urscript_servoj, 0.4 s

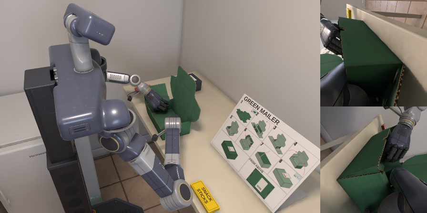R joints 41 45 -93 109 42 -50 -34, 429 38 30, 50 10 -86, -2 99 10, 30, tips 14 27 123, 21 73 125, 4 70 124, -13 67 122, -28 69 109. L joints 93 65 -109 107 100 -36 -114, 450 243 26, 73 -2 -69, 7 100 5, 0, tips 15 -39 124, 21 -52 126, 3 -50 124, -12 -47 121, -28 -49 110. Torso joints 625. Base. Camera -25 -803 881, 32 74 -59, 92 -38 2
servoj([0.7148, 0.7898, -1.6265, 1.8981, 0.7255, -0.8707, -0.6004]) # right
rq_move(176) # right
set_thumb([0.014, 0.027, 0.123]) # right
set_index([0.021, 0.073, 0.125]) # right
set_middle([0.004, 0.070, 0.124]) # right
set_ring([-0.013, 0.067, 0.122]) # right
set_little([-0.028, 0.069, 0.109]) # right
servoj([1.6264, 1.1267, -1.9111, 1.8734, 1.7393, -0.6331, -1.9848]) # left
rq_move(255) # left
set_thumb([0.015, -0.039, 0.124]) # left
set_index([0.021, -0.052, 0.126]) # left
set_middle([0.003, -0.050, 0.124]) # left
set_ring([-0.012, -0.047, 0.121]) # left
set_little([-0.028, -0.049, 0.110]) # left
set_torso([0.625])
set_base([0.000, 0.000, 0.0000])

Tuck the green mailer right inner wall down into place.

servoj([0.7446, 0.7972, -1.6412, 1.8889, 0.7760, -0.8359, -0.6462]) # right
rq_move(225) # right
set_thumb([0.018, 0.044, 0.119]) # right
set_index([0.021, 0.059, 0.122]) # right
set_middle([0.004, 0.064, 0.123]) # right
set_ring([-0.013, 0.066, 0.122]) # right
set_little([-0.028, 0.068, 0.109]) # right
servoj([1.6211, 1.1201, -1.9131, 1.8620, 1.7466, -0.6409, -1.9920]) # left
rq_move(254) # left
set_thumb([0.019, -0.077, 0.102]) # left
set_index([0.018, -0.026, 0.113]) # left
set_middle([0.005, -0.041, 0.119]) # left
set_ring([-0.011, -0.042, 0.119]) # left
set_base([0.000, 0.000, 0.0001])
